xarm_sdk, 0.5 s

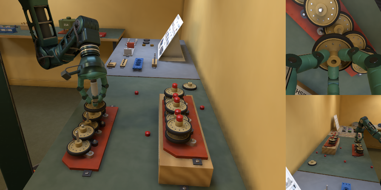R 180 -328 130, 1 0 -100, 26 97 0, 16, tips 0 -15 152, 15 9 152, -14 8 152. Base. Camera -33 -985 500, 47 76 -46, 86 -52 2
arm.set_servo_cartesian([180.3, -328.1, 130.0, 179.8, 0.3, 165.1])
arm.set_gripper_position(90)
arm.move_thumb(0.0, -15.2, 151.8)
arm.move_index(14.8, 8.5, 152.2)
arm.move_middle(-14.0, 8.1, 152.4)
base.move(0.0, 0.0, 0.0)

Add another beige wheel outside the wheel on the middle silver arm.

arm.set_servo_cartesian([149.7, -324.8, 123.4, 179.9, 0.0, 165.1])
arm.set_gripper_position(5)
arm.move_thumb(0.0, -3.5, 145.8)
arm.move_index(-0.5, 0.1, 143.7)
arm.move_middle(2.9, -0.9, 143.3)
